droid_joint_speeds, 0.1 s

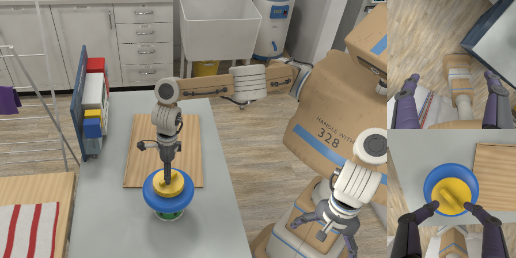R joints 116 -9 118 79 72 29 -23, 448 -399 1077, 0 0 -100, -71 -70 0, 48, tips 0 -33 146, 0 32 146. L joints 133 -3 -120 80 -66 48 -98, 402 77 1170, 0 0 -100, 0 -100 0, 126, tips 0 75 146, 0 -74 147. Torso joints 588. Base. Camera 933 108 1911, -56 -48 -68, -67 74 4

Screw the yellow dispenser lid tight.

[-0.20, 0.00, 0.00, 0.03, -0.10, -0.19, -0.07, 0.62, 0.000, 0.000, 0.000, 0.000, 0.000, 0.000, 0.00, -0.01, 0.00, -0.01, 0.00, 0.00, 0.00, 0.00, 0.000, 0.000, 0.000, 0.000, 0.000, 0.000, 0.000, 0.000, 0.000, 0.00]
